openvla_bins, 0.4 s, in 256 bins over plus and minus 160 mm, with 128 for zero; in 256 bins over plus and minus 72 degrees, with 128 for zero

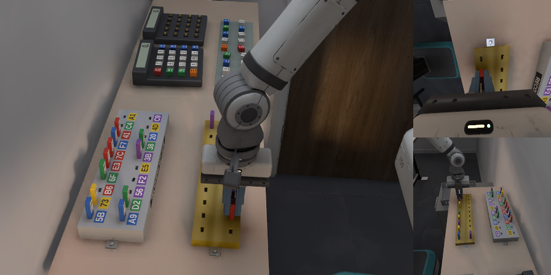R 45 121 862, -3 79 62, -100 -6 3, 7. Camera 636, 3 -79 -62

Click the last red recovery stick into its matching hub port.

120 106 113 128 128 128 0
